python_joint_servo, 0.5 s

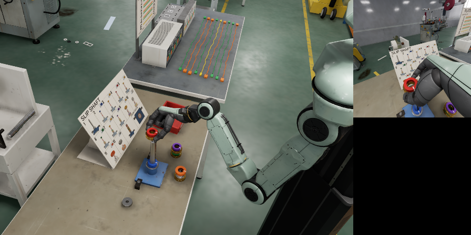R joints 71 8 123 21 -82 34, 377 -464 1070, 64 6 -76, 9 -100 0, 30, tips 20 22 149, 19 88 149, 8 54 76, -14 52 68. Torso joints 722. Base. Camera 751 375 1967, -37 -65 -66, -90 43 8
arm.servo_j([1.237, 0.136, 2.143, 0.371, -1.425, 0.597])
arm.gripper.move(0.030)
arm.move_thumb(0.020, 0.022, 0.149)
arm.move_index(0.019, 0.088, 0.149)
arm.move_middle(0.008, 0.054, 0.076)
arm.move_ring(-0.014, 0.052, 0.068)
torso.move(0.722)
base.move(0.000, 0.000, 0.000)

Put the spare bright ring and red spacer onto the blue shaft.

arm.servo_j([1.267, 0.121, 2.138, 0.395, -1.419, 0.566])
arm.gripper.move(0.015)
arm.move_thumb(0.022, 0.044, 0.144)
arm.move_index(0.022, 0.067, 0.145)
